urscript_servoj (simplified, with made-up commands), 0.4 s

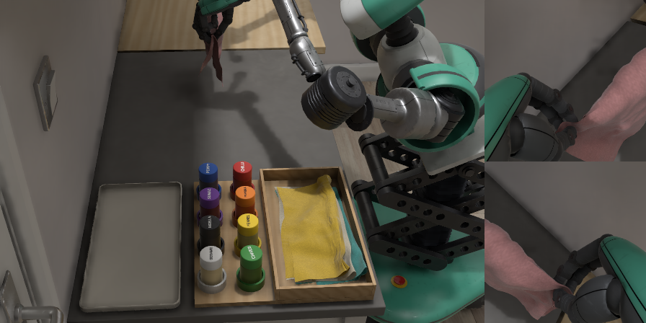R joints 144 53 -78 100 -93 87 -142, 607 -183 192, 8 2 -100, 98 19 8, 0, tips 17 43 122, 24 57 125, 6 56 124, -10 43 56, -22 42 51. L joints 140 26 -72 91 79 -92 50, 606 10 194, 7 -2 -100, -97 25 -7, 0, tips 17 -44 121, 24 -57 125, 6 -55 123, -10 -43 56, -22 -42 51. Torso joints 36. Base. Camera 630 1296 863, -6 -78 -63, -100 6 1
right: servoj([2.5134, 0.9204, -1.3574, 1.7425, -1.6222, 1.5237, -2.4789])
right: rq_move(255)
right: set_thumb([0.017, 0.043, 0.122])
right: set_index([0.024, 0.057, 0.125])
right: set_middle([0.006, 0.056, 0.124])
right: set_ring([-0.010, 0.043, 0.056])
right: set_little([-0.022, 0.042, 0.051])
left: servoj([2.4350, 0.4492, -1.2526, 1.5797, 1.3705, -1.6055, 0.8802])
left: rq_move(255)
left: set_thumb([0.017, -0.044, 0.121])
left: set_index([0.024, -0.057, 0.125])
left: set_middle([0.006, -0.055, 0.123])
left: set_ring([-0.010, -0.043, 0.056])
left: set_little([-0.022, -0.042, 0.051])
set_torso([0.036])
set_base([0.000, 0.000, 0.0000])

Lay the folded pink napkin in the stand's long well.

right: servoj([2.5176, 0.9127, -1.3569, 1.7425, -1.6225, 1.5287, -2.4725])
right: rq_move(254)
right: set_thumb([0.017, 0.052, 0.119])
right: set_index([0.022, 0.050, 0.122])
right: set_middle([0.006, 0.051, 0.122])
right: set_little([-0.021, 0.042, 0.051])
left: servoj([2.4342, 0.4609, -1.2486, 1.5910, 1.3731, -1.6059, 0.8812])
left: set_thumb([0.016, -0.052, 0.118])
left: set_index([0.022, -0.051, 0.122])
left: set_middle([0.006, -0.050, 0.121])
left: set_little([-0.021, -0.042, 0.051])
set_base([-0.008, 0.016, -0.0002])
